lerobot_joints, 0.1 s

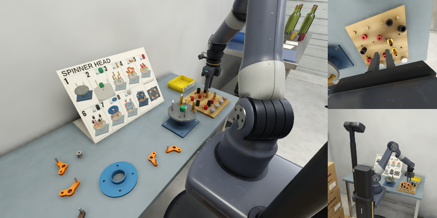R joints 48 37 92 0 51 -48, 355 -321 896, 0 1 -100, 1 -100 -1, 19. Torso joints 492. Base. Camera 43 424 1314, 51 -62 -60, -76 -65 3
{"j1.pos": 47.6, "j2.pos": 37.0, "j3.pos": 92.4, "j4.pos": 0.3, "j5.pos": 50.8, "j6.pos": -48.3, "grip.pos": 17, "t1.pos": 492.1, "forward.pos": 0.0, "left.pos": 0.0, "turn_left.pos": 0.0}

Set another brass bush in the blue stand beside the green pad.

{"j1.pos": 49.1, "j2.pos": 41.0, "j3.pos": 88.2, "j4.pos": 0.1, "j5.pos": 50.6, "j6.pos": -49.7, "grip.pos": 17, "t1.pos": 492.2, "forward.pos": -0.1, "left.pos": -0.1, "turn_left.pos": 0.0}
